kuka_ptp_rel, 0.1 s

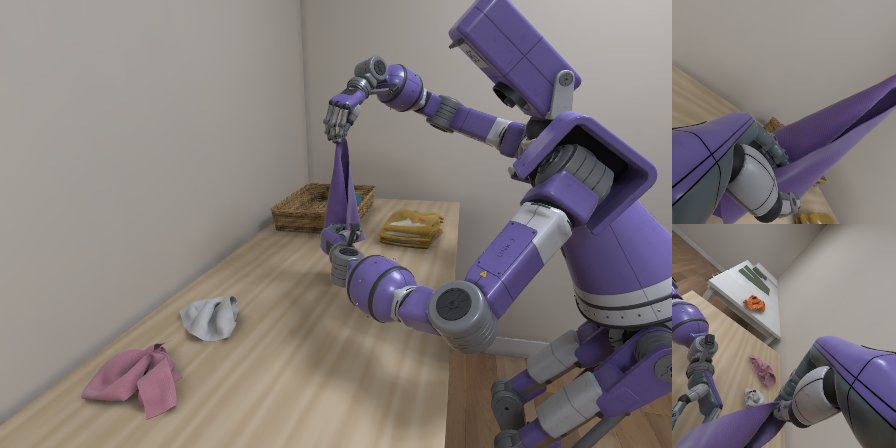R joints 134 42 -75 86 116 -65 -31, 562 -63 1193, 23 20 -95, 22 94 25, 0, tips 13 43 124, 18 52 126, 3 47 125, -12 47 122. L joints 66 37 -50 93 133 -31 7, 526 -19 967, -29 -96 -2, -96 29 0, 24, tips 15 -27 124, 21 -66 126, 4 -66 125, -13 -67 122. Torso joints 396. Base. Camera 264 1041 1333, 26 -92 -30, -96 -27 -3

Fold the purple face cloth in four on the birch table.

L: PTP_REL {A1 -0.06, A2 -0.21, A3 0.09, A4 -0.72, A5 0.10, A6 -0.79, A7 -0.40}
L: GRIP(24.3)
